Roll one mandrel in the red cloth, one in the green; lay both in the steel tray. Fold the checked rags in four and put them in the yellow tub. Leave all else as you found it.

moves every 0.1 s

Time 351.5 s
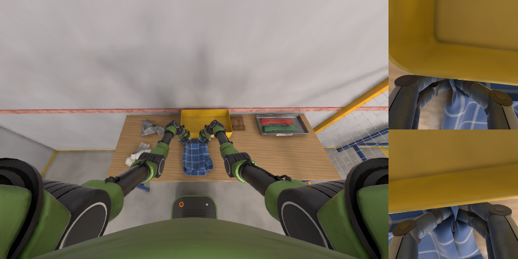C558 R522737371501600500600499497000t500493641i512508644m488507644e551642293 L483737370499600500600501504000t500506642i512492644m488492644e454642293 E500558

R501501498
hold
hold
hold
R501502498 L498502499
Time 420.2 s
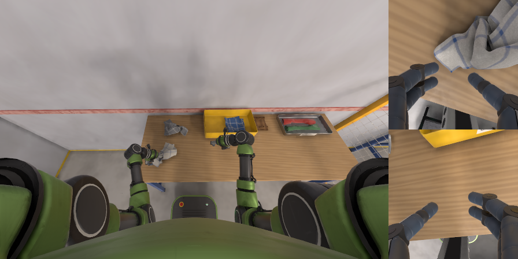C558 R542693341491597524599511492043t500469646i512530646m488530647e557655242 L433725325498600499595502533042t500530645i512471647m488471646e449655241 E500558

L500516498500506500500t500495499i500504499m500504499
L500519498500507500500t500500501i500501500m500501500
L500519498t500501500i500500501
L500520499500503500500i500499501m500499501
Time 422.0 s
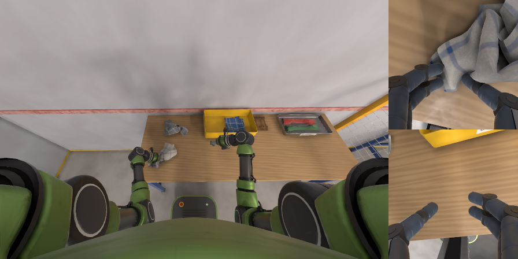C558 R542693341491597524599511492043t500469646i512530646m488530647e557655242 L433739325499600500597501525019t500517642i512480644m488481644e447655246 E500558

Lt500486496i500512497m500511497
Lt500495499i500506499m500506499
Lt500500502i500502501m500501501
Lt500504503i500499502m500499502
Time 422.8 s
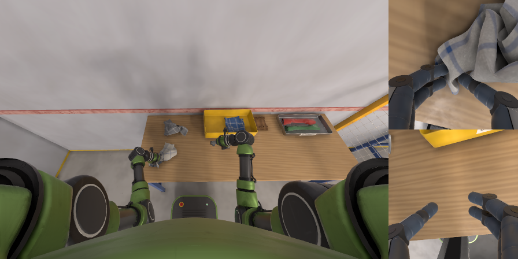C558 R542693341491597524599511492043t500469646i512530646m488530647e557655242 L433739325498600500597502525016t500517644i512485645m488482646e447655245 E500558

Lt500509503i500491503m500495502
Li500494503m500498501
Li500494502
L501503498t500502501i500499501m500502500
Lt500495498i500503499m500506498
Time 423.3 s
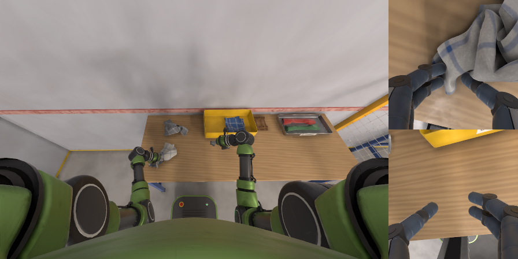C558 R542693341491597524599511492043t500469646i512530646m488530647e557655242 L433739325498600500597502525021t500519645i512482646m488480647e447655246 E500558

Lt500488496i500509498m500511497
Lt500483493i500512496m500513495
Lt500488495
Lt500496499i500505499m500504499
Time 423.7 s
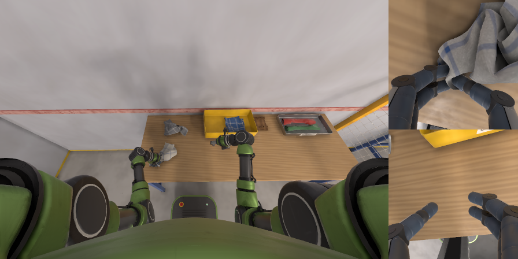C558 R542692341491597524599511492043t500469646i512530646m488530647e557655242 L433740325498600499597502525000t500506640i512490643m488491643e447655245 E500558

Lt500502502i500501501m500499501
Li500500501
L501501499t500502502i500500501m500499501
Lt500497500i500503500m500502500
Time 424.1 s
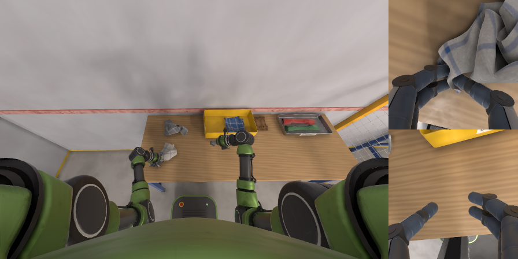C558 R542692341491597524599511492043t500469646i512530646m488530647e557655242 L433739325498600500597502525000t500508642i512490644m488490644e447655245 E500558

Lt500496498i500504499m500504499
Lt500490495i500510497m500509497
L501501499t500489495i500511497m500510497
L501501499t500482490i500516493m500515493
Lt500481489i500517492m500515492
Lt500480488i500518492m500516492
L501501499
hold
Lm500516492
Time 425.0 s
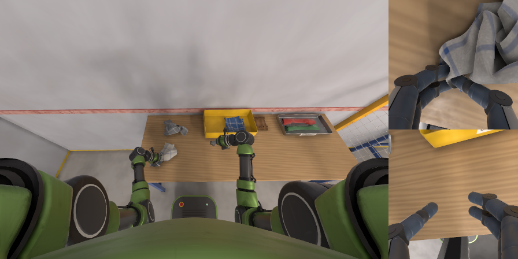C558 R542693341491597524599511492043t500469646i512530646m488530647e557655242 L433739325498600500597502525000t500505641i512492644m488494644e447655245 E500558

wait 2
L501494499
L501485500
L500472501t500480488
L500462502501500499500
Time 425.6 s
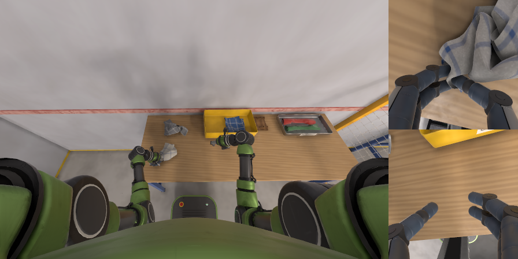C558 R542692341491597524599511492043t500469646i512530646m488530647e557655241 L434737325498600499597502525000t500505641i512492644m488494644e448655244 E500558

L502454505504501498500
L505450508506501497500
L509447512507501497500
L512447515507501497500
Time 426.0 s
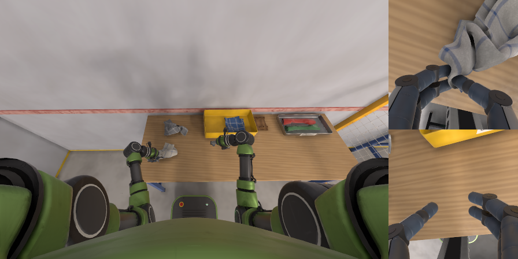C558 R542692341491597524599511492043t500469646i512530646m488530647e557655242 L435718328501600505597498524000t500505641i512492644m488494644e449655241 E500558

L515448517507501497500
L517448518507501496500
L519449518508501496500
L520449517508501496500
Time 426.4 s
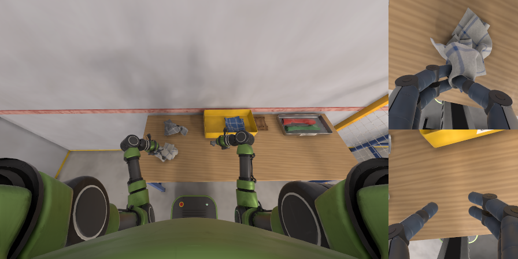C558 R542693341491597524599511492043t500469646i512530646m488530647e557655241 L441700335505599514597492522000t500505641i512492644m488494644e449655242 E500558

L520449515507501495500
L519449514507501495500
L519449513506500494500
L520450512506500493500
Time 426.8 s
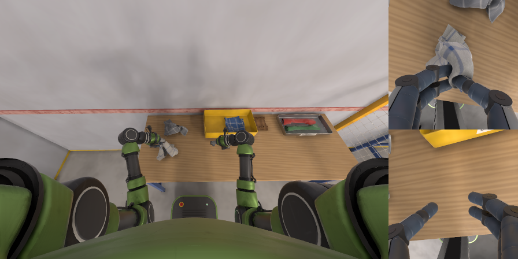C558 R542692341491597524599511492043t500469646i512530646m488530647e557655242 L448683341510597522597485521000t500505641i512492644m488494644e447655245 E500558

L521450511506499493500
L522450510506500493500
L524450510506500492500
L524450510506500492500
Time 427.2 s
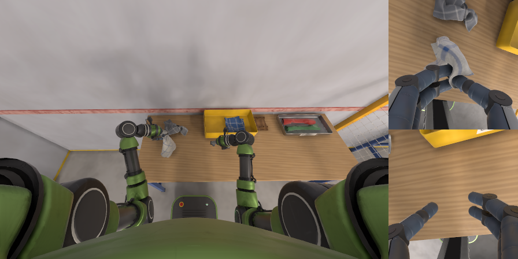C558 R542693341491597524599511492043t500469646i512530646m488530647e557655241 L455665345518594529595476520000t500505641i512492644m488494644e446655249 E500558

L525450509506499492500m500517492
L526450509506499493500
L527451508506500493500
L528452508506500493500i500518491
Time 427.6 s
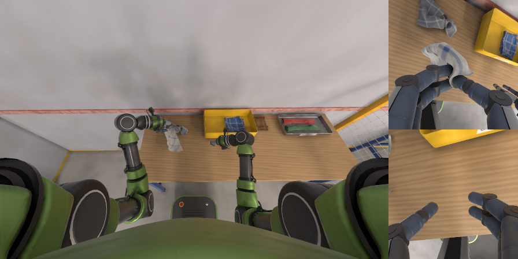C558 R542693341491597524599511492043t500469646i512530646m488530647e557655241 L464648349525590536592467519000t500505641i512492644m488494644e445654256 E500558

L527455507505500493500
L525459505505500493500
L521466504504500494500
L516475502503500496500
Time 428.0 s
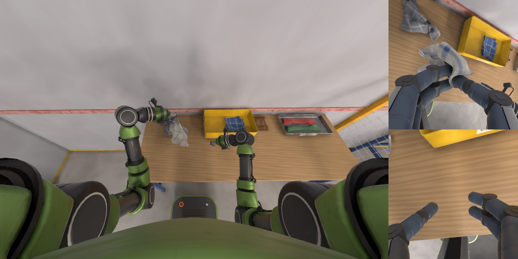C558 R542693341491597524599511492043t500469646i512530646m488530647e557655241 L473634351532586541589459517000t500505641i512492644m488494644e445653264 E500558

L509485501
L504493499501500499500
L501497499
hold
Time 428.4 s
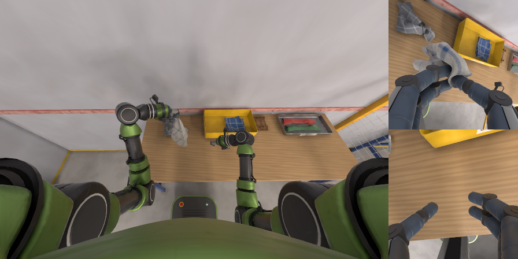C558 R542693341491597524599511492043t500469646i512530646m488530647e557655241 L476630352534584542589457516000t500505641i512492644m488494644e446653266 E500558

hold
hold
hold
hold
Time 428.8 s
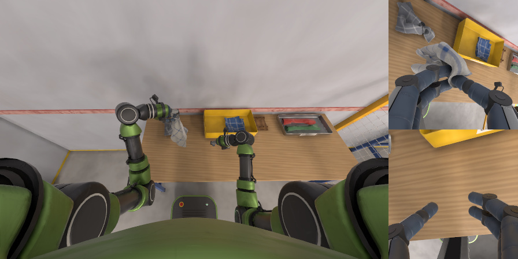C558 R542693341491597524599511492043t500469646i512530646m488530647e557655241 L476630352534584542589457516000t500505641i512492644m488494644e446653266 E500558

hold
hold
hold
hold
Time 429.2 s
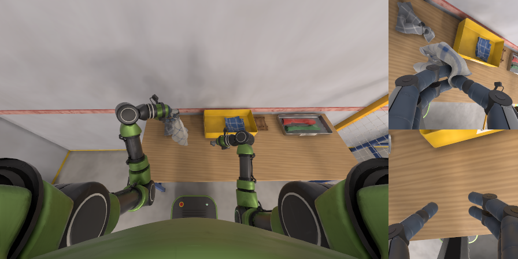C558 R542693341491597524599511492043t500469646i512530646m488530647e557655241 L476630352534584542589457516000t500505641i512492644m488494644e446653266 E500558

hold
hold
hold
hold
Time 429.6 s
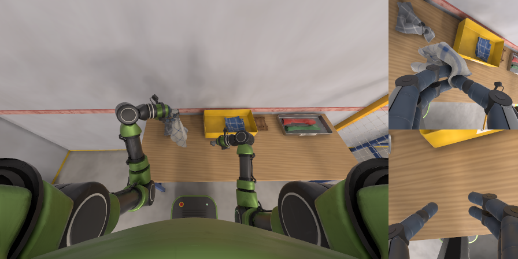C558 R542693341491597524599511492043t500469646i512530646m488530647e557655241 L476630352534584542589457516000t500505641i512492644m488494644e446653266 E500558

hold
hold
hold
hold
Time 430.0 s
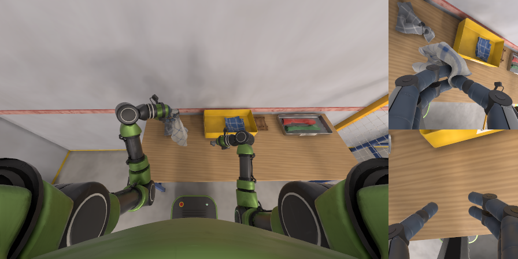C558 R542693341491597524599511492043t500469646i512530646m488530647e557655241 L476630352534584542589457516000t500505641i512492644m488494644e446653266 E500558

hold
hold
hold
hold
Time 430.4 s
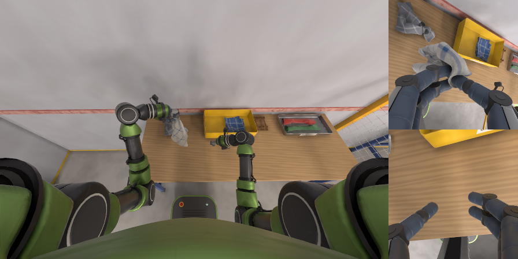C558 R542693341491597524599511492043t500469646i512530646m488530647e557655241 L476630352534584542589457516000t500505641i512492644m488494644e446653266 E500558

hold
hold
hold
hold
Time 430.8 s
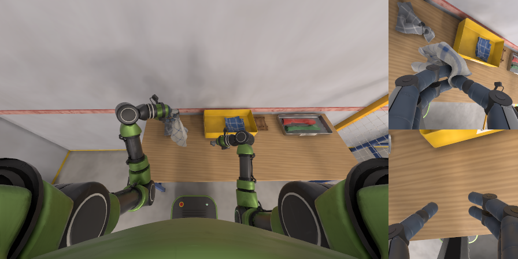C558 R542693341491597524599511492043t500469646i512530646m488530647e557655241 L476630352534584542589457516000t500505641i512492644m488494644e446653266 E500558

hold
hold
hold
hold
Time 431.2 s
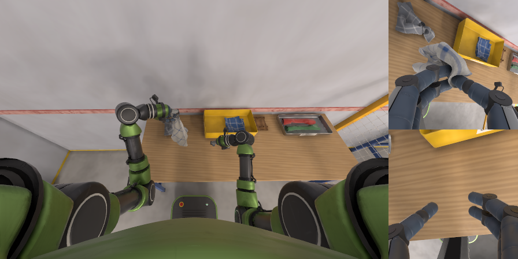C558 R542693341491597524599511492043t500469646i512530646m488530647e557655241 L476630352534584542589457516000t500505641i512492644m488494644e446653266 E500558

hold
hold
hold
hold
hold
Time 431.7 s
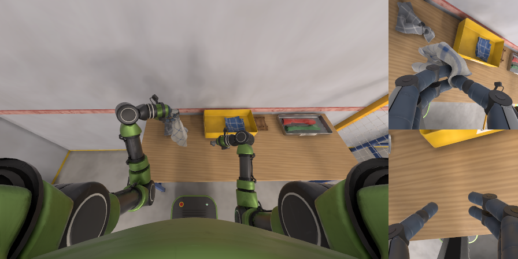C558 R542693341491597524599511492043t500469646i512530646m488530647e557655241 L476630352534584542589457516000t500505641i512492644m488494644e446653266 E500558

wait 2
R496498496503499500500
R492496492505498499500
R486493487509496499500
R481491483513495498500
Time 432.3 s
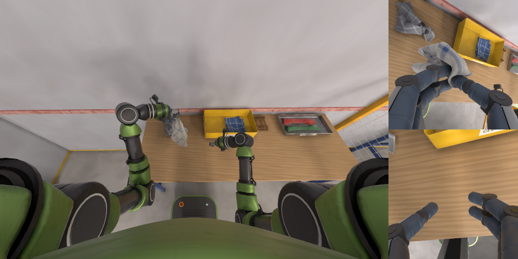C558 R540691339492595529599510495043t500469646i512530646m488530647e557654237 L476630352534584542589457516000t500505641i512492644m488494644e446653266 E500558

R476490480516494498500
R473489479517494498500
R471489481518493498500
R470489483518493498500t500501500i500499500m500499500
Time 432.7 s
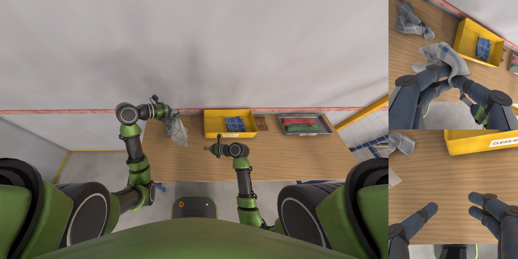C558 R531688334492588546600508504043t500469646i512530646m488530647e559652223 L476630352534584542589457516000t500505641i512492644m488494644e446653266 E500558

R469490486519492498500
R469491488519493498500
R469491491519493500500
R469492493519494501500
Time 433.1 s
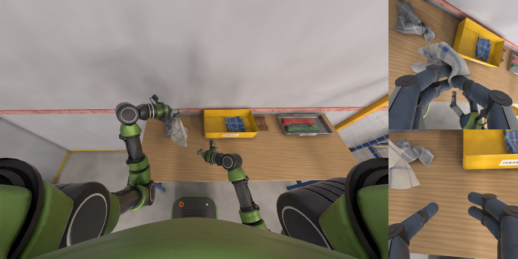C558 R520684330489576564599503513042t500470646i512529646m488529647e567649214 L476630352534584542589457516000t500505641i512492644m488494644e446653266 E500558

R468493495519494502500
R467494495519494503500
R467494496519494504500
R467494496519494504500t500501500m500499500
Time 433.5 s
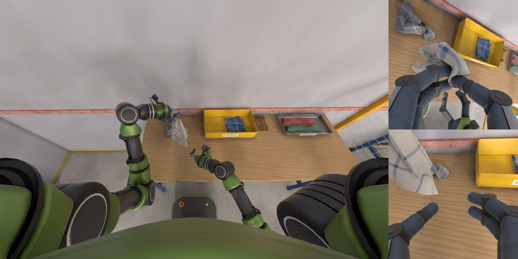C558 R508682329482560578598502521042t500470646i512529646m488529647e575647212 L476630352534584542589457516000t500505641i512492644m488494644e446653266 E500558

R468495497518495503500
R470495497517495503500
R475496498514496502500
R482497498510497502500
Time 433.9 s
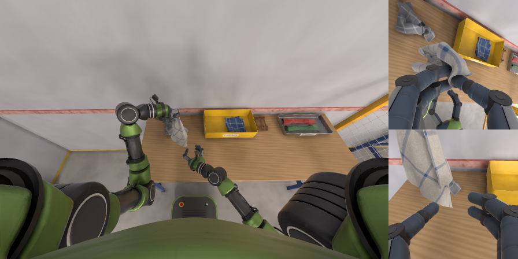C558 R498680329476542587596500526040t500471646i512529646m488528647e580647216 L476630352534584542589457516000t500505641i512492644m488494644e446653266 E500558

R489498498506498501500
hold
hold
hold
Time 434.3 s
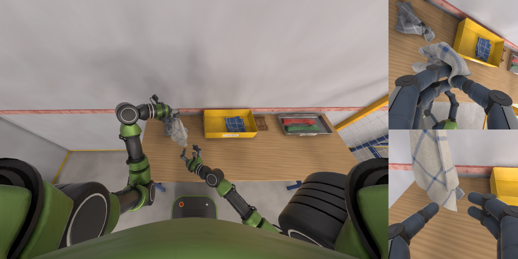C558 R495679329474537589596500528040t500471646i512529646m488528647e581647218 L476630352534584542589457516000t500505641i512492644m488494644e446653266 E500558

hold
R499501501501500500500i500499500
R497502504t500501500
R494504508502499501500
R493504511503499501500m500499500
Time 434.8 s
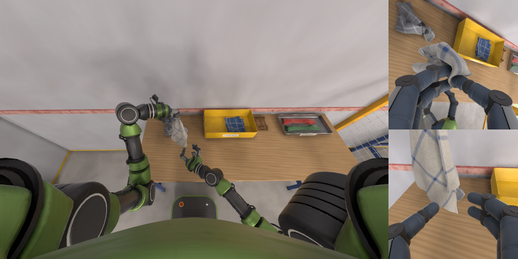C558 R494680330474536589596500528040t500471646i512528646m488528647e580648219 L476630352534584542589457516000t500505641i512492644m488494644e446653266 E500558

R492505514504499502500i500499500
R493505515505499502500t500501500i500500501
R493505517505499502500i500499500m500499500
R495505517505499501500
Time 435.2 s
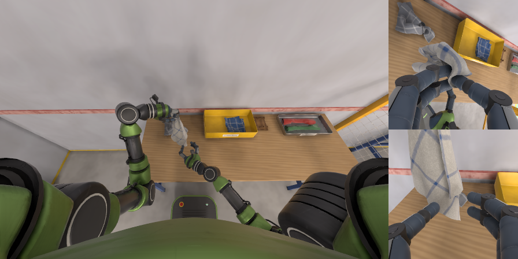C558 R492682336472531591596500530038t500472646i512528647m488527647e576650222 L476630352534584542589457516000t500505641i512492644m488494644e446653266 E500558

R496504518505499501500i500498500m500499500
R498503518504499501500
R499502519503499501500i500499500
R500502519
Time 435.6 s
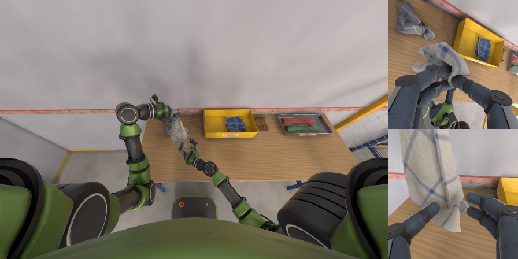C558 R490683342470526592595500531037t500472646i512526647m488526647e571652226 L476630352534584542589457516000t500505641i512492644m488494644e446653266 E500558

R501501519
R501500519
R502500518
R503500516
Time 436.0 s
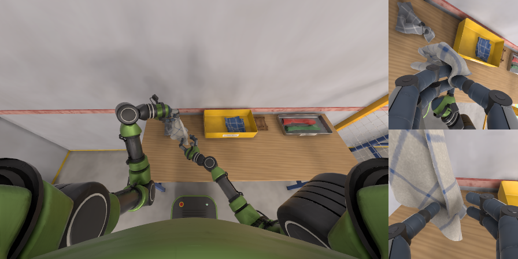C558 R491684349470526592595500531037t500472646i512526647m488526647e567653230 L476630352534584542589457516000t500505641i512492644m488494644e446653266 E500558

R503499513
R502499509
R501499505
hold
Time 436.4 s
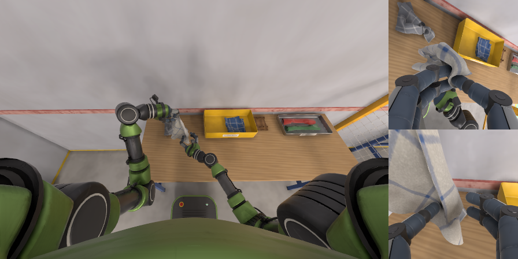C558 R491684353470526592595500531037t500472646i512526647m488526647e565654232 L476630352534584542589457516000t500505641i512492644m488494644e446653266 E500558

hold
hold
hold
hold
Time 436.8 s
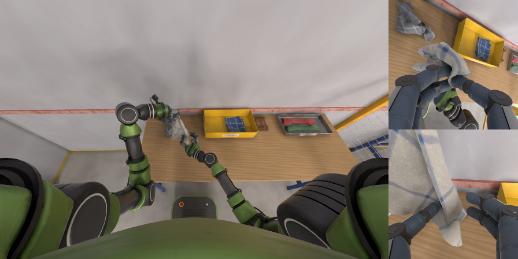C558 R491684354470526592595500531037t500472646i512526647m488526647e565654233 L476630352534584542589457516000t500505641i512492644m488494644e446653266 E500558

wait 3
R500500498t500503499i500498499m500498499
R499500498t500509497i500493498m500493498
R498500498t500502500i500499500m500498500
R498499498t500509498i500493499m500493499
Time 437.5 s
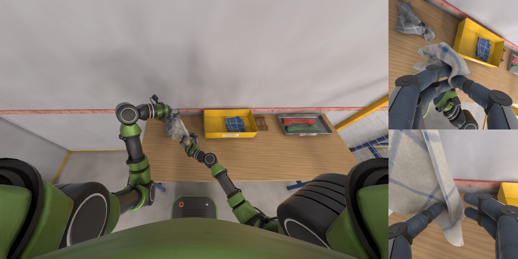C558 R491684353470526592595500531027t500478644i512522646m488522646e565654233 L476630352534584542589457516000t500505641i512492644m488494644e446653266 E500558

R498499498t500500501i500499501m500499501
Rt500503501i500497501m500497501
R499499498t500501502i500497501m500497501
R498499498t500503501i500496500m500496500
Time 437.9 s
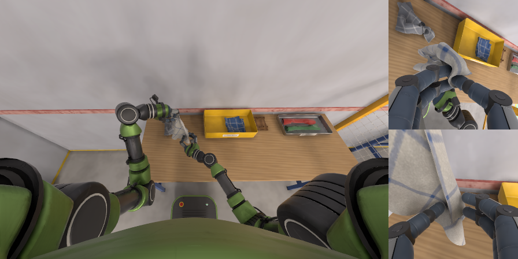C558 R490684353470526592595500531022t500480645i512520647m488520647e565654233 L476630352534584542589457516000t500505641i512492644m488494644e446653266 E500558

R498499497t500505500i500495500m500495500
Rt500506500i500495500m500495500
R499499498t500505500i500495500m500495500
R498499498t500505500i500495500m500495500
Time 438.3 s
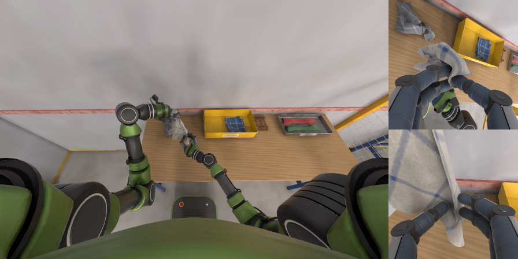C558 R490684353470526592595500531011t500486646i512514647m488514647e565654233 L476630352534584542589457516000t500505641i512492644m488494644e446653266 E500558

Rt500505500i500495500m500495500
R498499498t500505500i500495500m500495500
Rt500505500i500495500m500495500
Rt500506500i500495500m500495500
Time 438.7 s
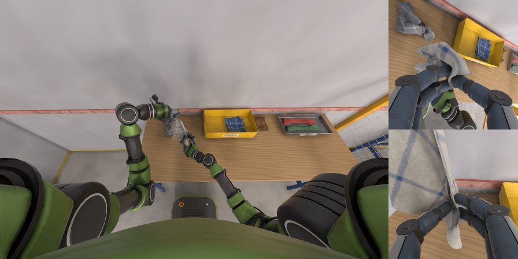C558 R489684352470526592595500531000t500492646i512509647m488509647e565654233 L476630352534584542589457516000t500505641i512492644m488494644e446653266 E500558

Rt500506500i500494500m500494500
Rt500507499i500494499m500494499
Rt500502499i500492499m500492499
Rt500515493i500488495m500488495
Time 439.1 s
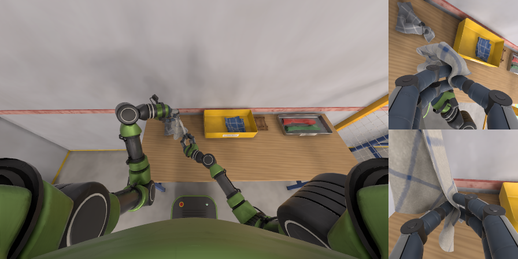C558 R489684352470526592595500531000t500493647i512507648m488507648e565654233 L476630352534584542589457516000t500505641i512492644m488494644e446653266 E500558

Rt500526484i500479489m500479489
Rt500535476i500473483m500473483
Rt500534477i500474484m500474484
hold
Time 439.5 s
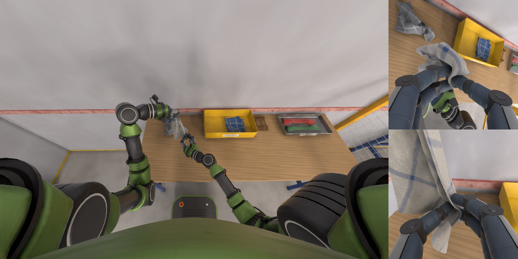C558 R489684352470526592595500531000t500494646i512505647m488505647e565654233 L476630352534584542589457516000t500505641i512492644m488494644e446653266 E500558

hold
hold
hold
hold
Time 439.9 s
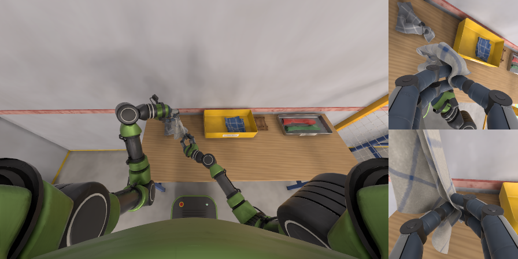C558 R489684352470526592595500531000t500494646i512505647m488505647e565654233 L476630352534584542589457516000t500505641i512492644m488494644e446653266 E500558

hold
hold
hold
R504498498500499498500 L498500498501501501500
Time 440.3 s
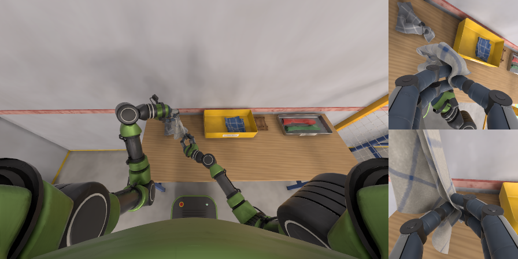C558 R489684352470526592595500531000t500494646i512505647m488505647e565654233 L476630352534584542589457516000t500505641i512492644m488494644e446653266 E500558

R508497497500498495500 L496502497502502503500
R513496495499497491500 L493504495504505505500
R517494494499497488500 L491506493505506507500
R521493492498497485500 L489508492506508509500
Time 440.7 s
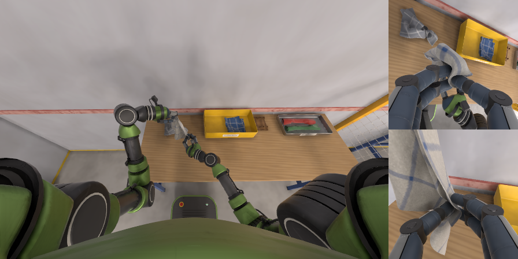C558 R494682351470530591593490535000t500494646i512505647m488505647e566653230 L473632351531584544592462509000t500505641i512492644m488494644e445653265 E500558

R523492491498496483500 L488510492506509511500
R523491491498496482500 L488511491506509511500
R523491491498496482500 L489513491506509511500
R522491491498496482500 L491514491506509511500
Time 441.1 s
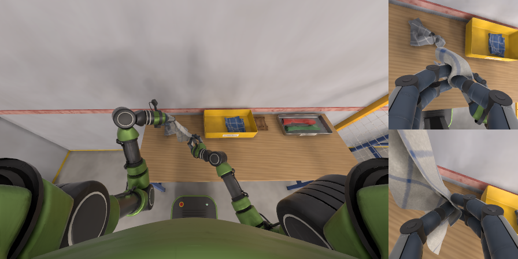C558 R501680348472538588587472540000t500494646i512505647m488505647e566652227 L469636348525585547596474496000t500505641i512492644m488494644e445654262 E500558

R521491491498496482500 L493515490506510511500
R519491490499495482500 L496516489506510511500
R518491490499495482500 L497517489506509511500
R516490489498496482500 L499518489506509512500
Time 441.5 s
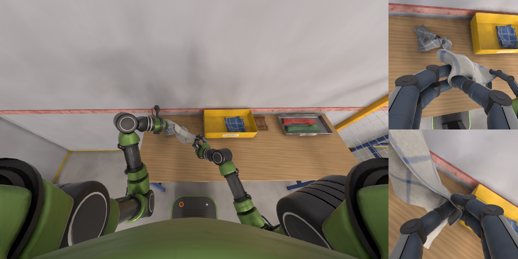C558 R508677345476545586577455545000t500494646i512505647m488505647e566652225 L467642345519584551598487484000t500505641i512492644m488494644e446654256 E500558

R516490489498496482500 L499519489507509511500
R515490489498496482500 L500522488506510511500
R515490489498495482500 L499524487506510511500
R514490489498496482500 L500525487506510511500
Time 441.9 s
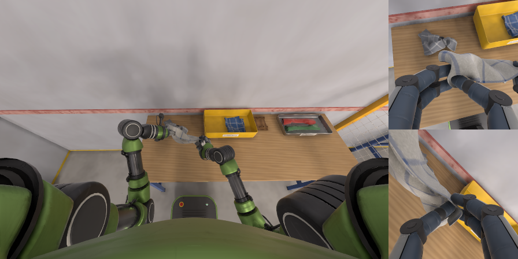C558 R513674341482551584563441550000t500494646i512505647m488505647e566652225 L467650342514582555596502472000t500505641i512492644m488494644e447655248 E500558

R513490488498496482500 L500526487507509511500
R512489488498496482500 L500528487507509511500
R512489487498496482500 L500529486506509511500
R510490488499496483500 L500528486506509510500
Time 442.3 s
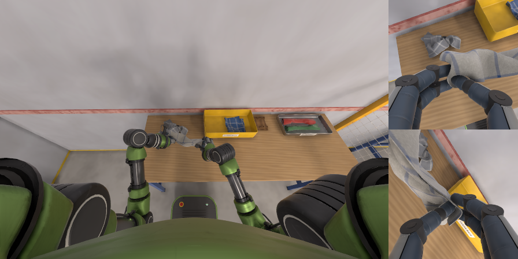C558 R518670337489556582546430554000t500494646i512505647m488505647e567652226 L467660338510579560591517462000t500505641i512492644m488494644e448654237 E500558

R509491489499496485500 L500526487505508509500
R506492491499497488500 L500522490505507508500
R504494493499498491500 L500517492503505506500
R502496496499499494500 L500510495502503504500
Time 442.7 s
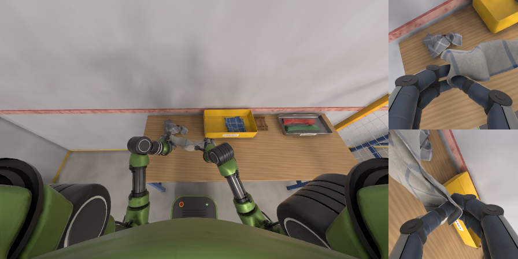C558 R520668335494558581534425557000t500494646i512505647m488505647e567653228 L467667335508577564586527457000t500505641i512492644m488494644e447653228 E500558

hold
hold
hold
hold
